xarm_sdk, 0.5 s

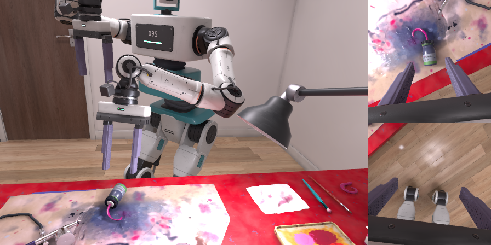R 440 17 272, 0 0 -100, 0 -100 0, 128. L 564 271 88, 29 15 -94, 45 -89 -1, 64. Camera 931 732 454, -75 -54 -38, -60 80 5
right.set_servo_cartesian([440.0, 16.7, 272.4, -180.0, 0.0, 0.0])
right.set_gripper_position(850)
left.set_servo_cartesian([564.2, 271.4, 87.9, -179.7, -19.1, 26.4])
left.set_gripper_position(426)

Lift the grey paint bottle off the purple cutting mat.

right.set_servo_cartesian([439.9, 16.7, 272.4, -180.0, 0.0, 0.0])
left.set_servo_cartesian([568.2, 273.4, 71.2, -180.0, -19.8, 26.4])
